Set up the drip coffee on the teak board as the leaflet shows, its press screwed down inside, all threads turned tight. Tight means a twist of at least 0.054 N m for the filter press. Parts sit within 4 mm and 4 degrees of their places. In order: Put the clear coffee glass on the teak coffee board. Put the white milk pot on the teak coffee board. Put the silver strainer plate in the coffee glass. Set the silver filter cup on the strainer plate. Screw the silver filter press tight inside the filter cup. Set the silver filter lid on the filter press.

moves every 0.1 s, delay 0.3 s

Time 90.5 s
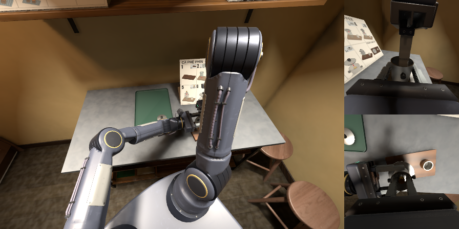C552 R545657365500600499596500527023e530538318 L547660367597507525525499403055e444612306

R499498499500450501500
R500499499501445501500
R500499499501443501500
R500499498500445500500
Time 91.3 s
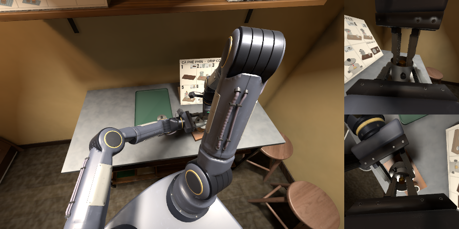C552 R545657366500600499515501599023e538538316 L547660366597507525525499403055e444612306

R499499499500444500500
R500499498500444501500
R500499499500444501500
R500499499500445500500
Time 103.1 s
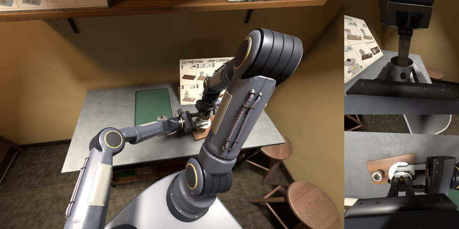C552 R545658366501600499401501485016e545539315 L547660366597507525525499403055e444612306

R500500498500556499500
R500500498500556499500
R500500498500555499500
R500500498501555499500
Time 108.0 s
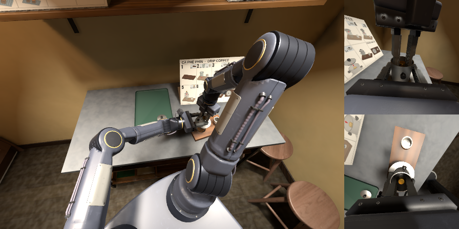C552 R545658365500600499568499426024e551540314 L547660366597507525525499403055e444612306

hold
hold
hold
hold
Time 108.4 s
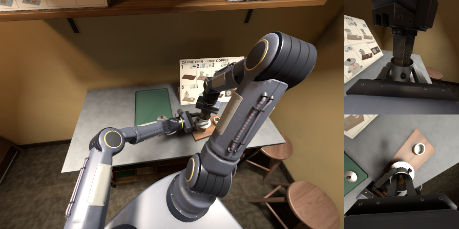C552 R545658366501600499591499459016e552540314 L547660366597507525525499403055e444612306

hold
R500500499501512500500
R500500499501527499500
R500500499500542499500
R500500499500552499500
R500500498500556499500
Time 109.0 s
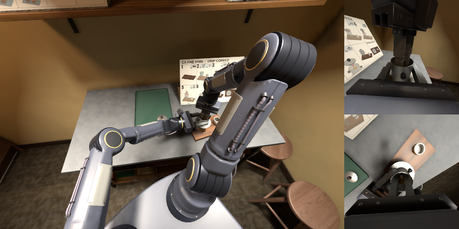C552 R545658366500600499589499454015e552540314 L547660366597507525525499403055e445612306

R500500498500557499500
R500500498500558499500
R500500498500557499500
R500500498500556499500
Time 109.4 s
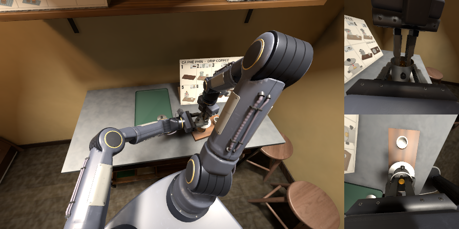C552 R545658366501600499539499408015e550540315 L547660367597507525525499403055e445612306

R500500498500556500500
R500500498500557500500
R500500498500557499500
R500500498500558499500
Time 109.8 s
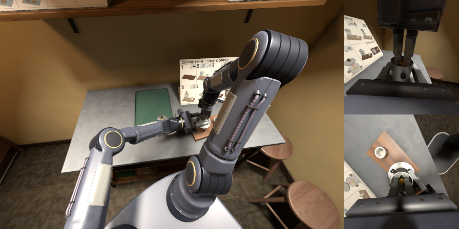C552 R545658366501600499457499410015e548539315 L547660366597507525525499403055e445612306

R500500498500557499500
R500500498500556499500
R500500498500557499500
R500500498500557499500
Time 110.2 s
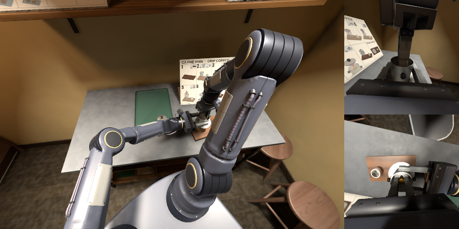C552 R545658366500600498404500471015e546539316 L547660366597507525525499403055e444612306

R500500498500556499500
R499500498500554499500
R499500498500547499500
R500500498500541499500
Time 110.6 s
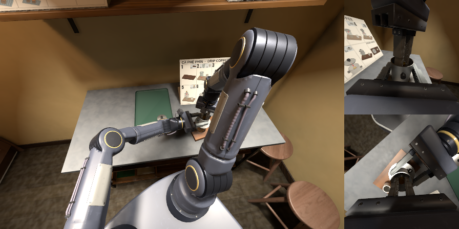C552 R545658366500600499413501550015e543539316 L547660366597507525525499403055e444612306

R500500498500537500500
R500500499500533500500
R500500499500529499500
R500499499500526499500
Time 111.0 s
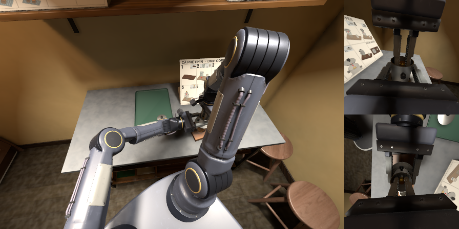C552 R545658366500600499466501594016e540538317 L547660366597507524525499403055e445612306

R500499498501521500500
R500499498501512500500
R499499498500504500500
hold
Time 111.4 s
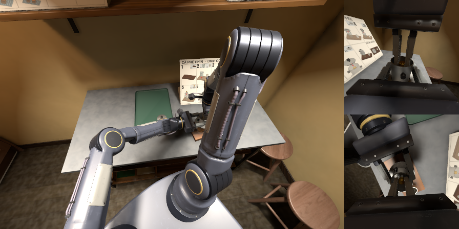C552 R545658366500600499509501600016e538538317 L547660366597507524524499403055e445612306

hold
R500499499500501500510
R500499499500501500508
hold
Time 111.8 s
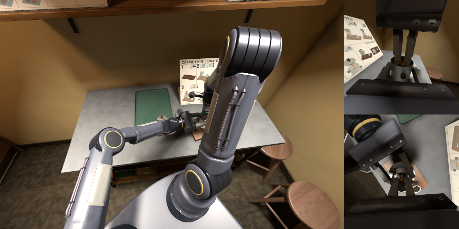C552 R545658366500600499519501598015e538538317 L547660366597507524525499403055e445612306

hold
hold
hold
hold
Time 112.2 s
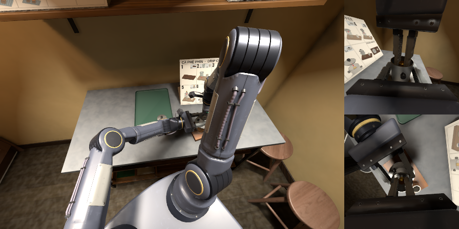C552 R545658366500600499520501598022e537538317 L547660366597507525525499403055e445612306

hold
R500496498
R500493498 L500499498500500500524
R500490498
R500487499
R499483499
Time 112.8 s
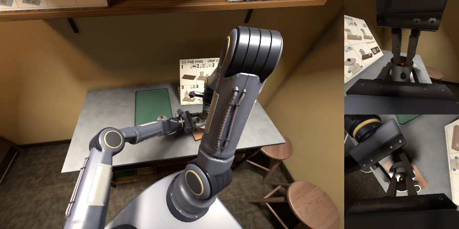C552 R545658366500600499520501598023e538538317 L547660366597507525525499403055e444612306

R499479499
R499476499500500501500
R498472499500500502500 L498499498
R494469500501501504500 L490498496
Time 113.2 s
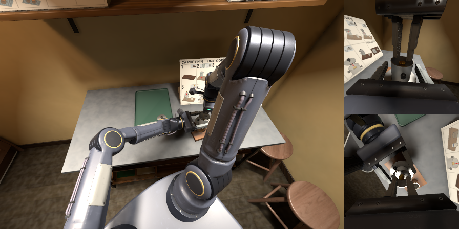C552 R545651366500600499520501598023e540536312 L547660366597507525525499403079e444612306

R489469502502502506500 L480497494
R481473504503503507500 L467497490
R475479506503503508503 L458496487
R470488508503503508500 L453494483500499502500
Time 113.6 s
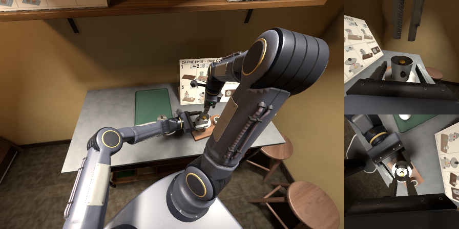C552 R543640366496600500521500598023e545534304 L545659366597507525525499403079e443611306

R468497509503503509505 L453492480499498504500
R466504509503503509500 L454491476498497506500
R466509509503504510500 L456490473497495508500
R466512509504504510500 L457489471496494509500
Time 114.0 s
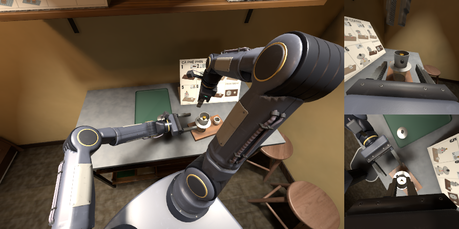C552 R533633370485599505525499597028e548534299 L527658360596509526527500404079e427606303

R466514509504504511504 L457488470496494510500
R467516509504504511500 L459488470496494511500e474458469
R467520510504504511500 L459488469496494511500e478456465
R468522510505504511500 L459488468496494510500
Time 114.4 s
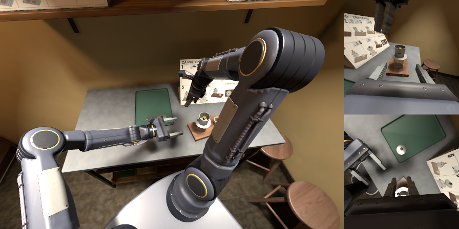C552 R520637374473596510530498595028e544534305 L510654351593519532533499406079e409593294

R470523509505504511504 L460488469496494510500
R472525509504504511500 L462488472496495509500
R475527509504504511500 L468490476497496507500
R476530509504504511500 L476492481498497505500
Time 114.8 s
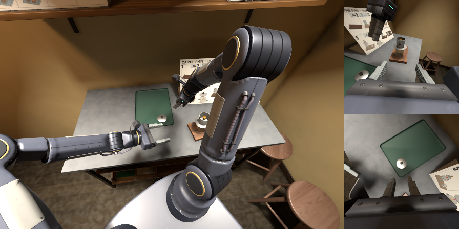C552 R505646379458589518536498593037e539536314 L491649337584537540543499410079e398576280

R478531508504503510500 L484495487498498503500
R482529507503503508500 L491497492499499502500
R487525505503502505500e510524527
R491519503502501503500
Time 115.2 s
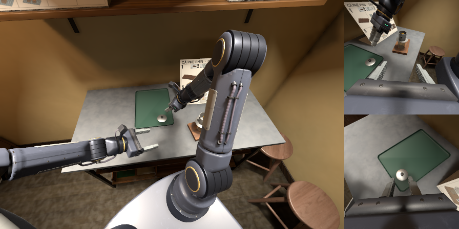C552 R494658384446580525542500591036e537543327 L478645329578546543548500413079e395562265

R494514502
R496509501
R497504500 L500499499
hold
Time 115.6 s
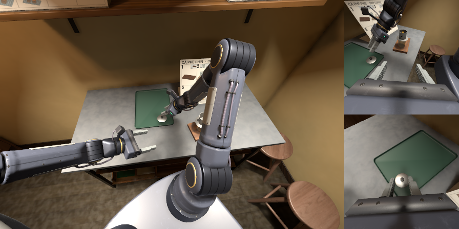C552 R488668386441576529544500590036e541553338 L477645327577547543549500413079e395559263

R500499499
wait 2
R497509500
R493519502500501500500
R490526504
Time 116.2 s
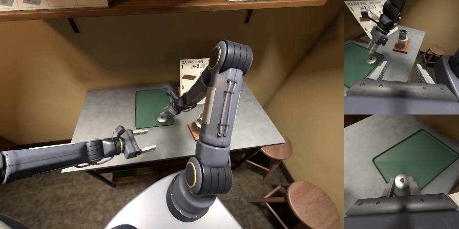C552 R488670386441575529544500590036e541555340 L477645328577547543549500413079e395559263

R489527504
R491522503
R494515501
R497506500
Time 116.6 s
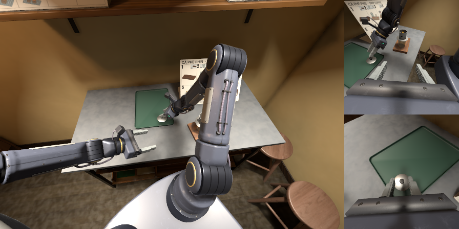C552 R486676387441576529545500590036e540561346 L477645328577547543549500413079e395559263

hold
hold
R500499499500500500474
R500499499
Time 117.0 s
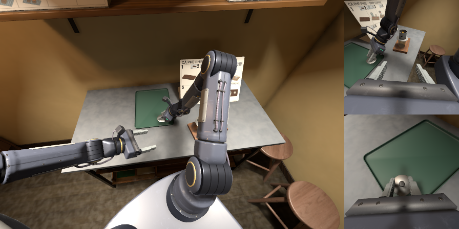C552 R482685389441576529544500590036e538568350 L477645327577547543549500413079e395559263

hold
hold
hold
hold
hold
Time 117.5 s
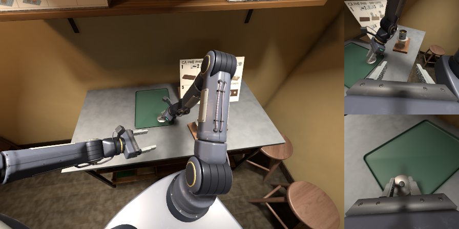C552 R482685389441576529544500590031e538568350 L477645327577547543549500413079e395559263

hold
R501488499
R502477498
R510466495501501500500
R519461492500502500500
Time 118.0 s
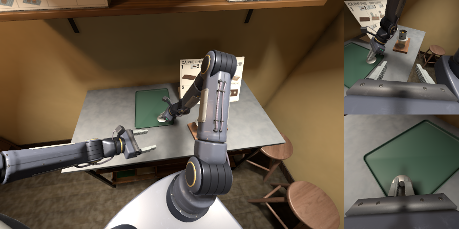C552 R482684389441576529544500590014e538568350 L477645327577547543549500413079e395559263

R528458489500503500500
R533460487500504500500
R536462486500505500500
R538463486500505500500
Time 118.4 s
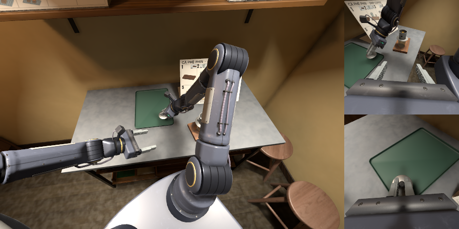C552 R487672387442575530546500589014e541557342 L477645327577547543549500413079e395559263

R540466485500505500500
R541470485499505500500
R544473484499505500500
R547476484500506500500
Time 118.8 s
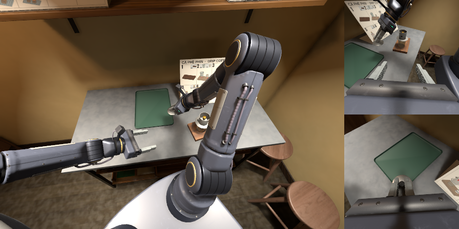C552 R502655382444575535552499585014e546543324 L477645328577547543549500413079e395559263

R549483483500506500500
R550489482500505500500
R546496483500503500500
R541502486500503500500
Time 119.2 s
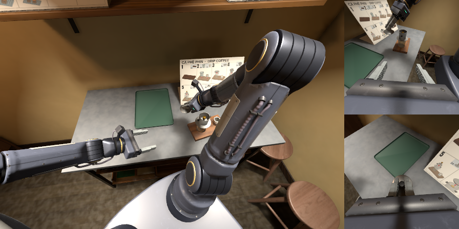C552 R520644376447575539559500581014e550536307 L477645328577547543549500413079e395559263

R528508490
R514512494
R506509497
hold
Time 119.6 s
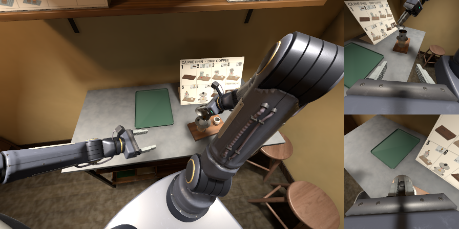C552 R539642369449575542563500577014e551535301 L477644328577547543549500413079e395559263

hold
hold
hold
R500502499
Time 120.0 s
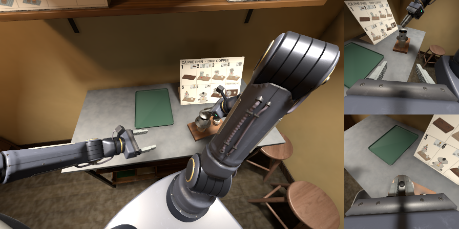C552 R543645368449575542564500577014e551536305 L477645328577547543549500413079e395559263

R501505498
R501507498
R500507499
R500506499
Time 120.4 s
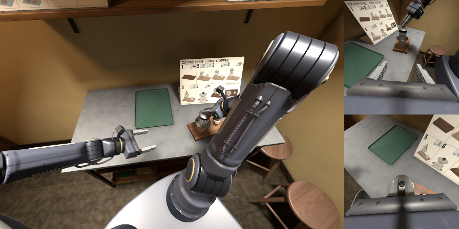C552 R543646368449575542564500577014e552536305 L477645328577547543549500413079e395559263

R500505499
R500504498
hold
R500500499
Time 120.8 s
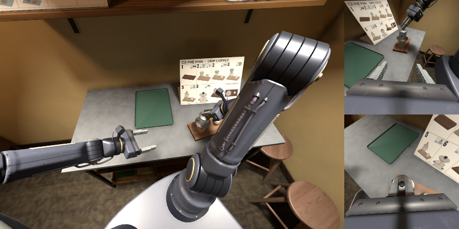C552 R543649368449575542564500577014e552537308 L477645328577547543549500413079e395559263

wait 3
R500499499500500500517
hold
hold
R499499498
hold
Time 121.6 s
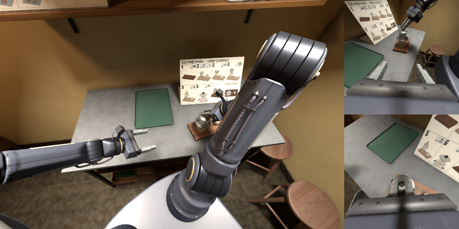C552 R543650368449575542564500577014e552538310 L477645328577547543549500413079e395559263

hold
hold
hold
hold
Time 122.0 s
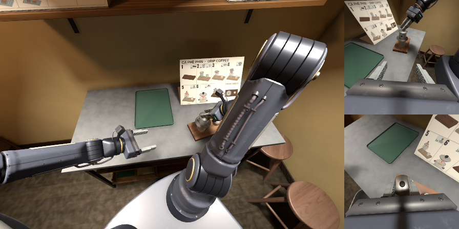C552 R543650368449575542564500577031e552538310 L477645328577547543549500413079e395559263

hold
R502495498
R505486495
R507474490
R509464483
R507461474500500500516
R502465464
R498473458500500500527
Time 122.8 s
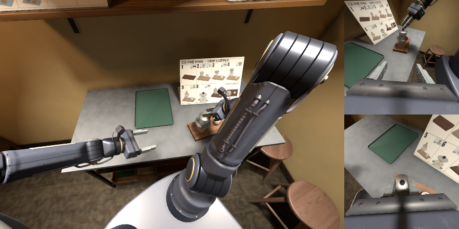C552 R545645366449575542564500577031e551536304 L477645328577547543549500413079e395559263

R495481458
R494487464500500500522
R494492472
R496496483
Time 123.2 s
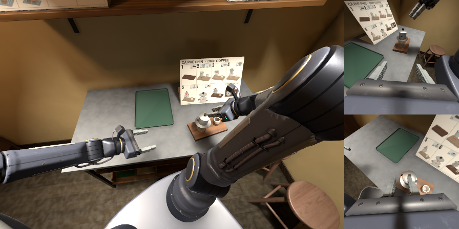C552 R546631353450575542564500577038e548531280 L477645328577547543549500413079e395560263

R498498493
hold
hold
hold
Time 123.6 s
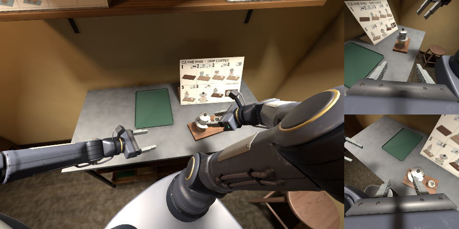C552 R544627342450575543564499577060e543531266 L477645328577547543549500413079e395560263

hold
hold
hold
hold
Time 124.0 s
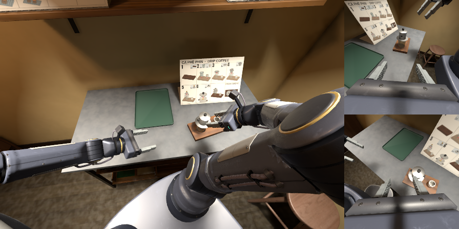C552 R544627341450575542564500577060e542531266 L476645328577547543549500413079e395559263

hold
hold
hold
hold
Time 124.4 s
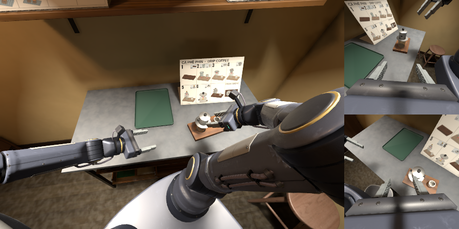C552 R544627341450575542564500577060e542531266 L476645328577547543549500413079e395559263

hold
hold
hold
hold
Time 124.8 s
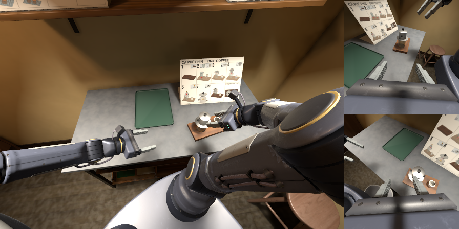C552 R544627341450575542564500577060e542531266 L476645328577547543549500413079e395559263

done
